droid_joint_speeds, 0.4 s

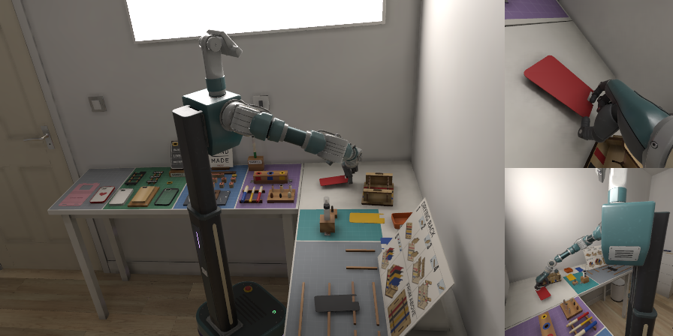R joints 61 44 -93 71 96 -27 -41, 601 -178 21, 9 -7 -99, 57 82 0, 19, tips 18 23 107, 18 70 108, 7 44 63, -10 42 57, -22 41 52. Torso joints 805. Base. Camera -796 -1478 1115, 49 74 -46, 80 -59 -11

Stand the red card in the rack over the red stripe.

[0.22, 0.18, -0.08, 0.19, 0.07, -0.10, 0.11, 0.96, 0.000, 0.000, 0.000, 0.000, 0.000, 0.000, 0.000, 0.000, 0.000, 0.000, 0.000, 0.000, 0.000, 0.000, 0.000, 0.000, 0.000, 0.000, 0.000]
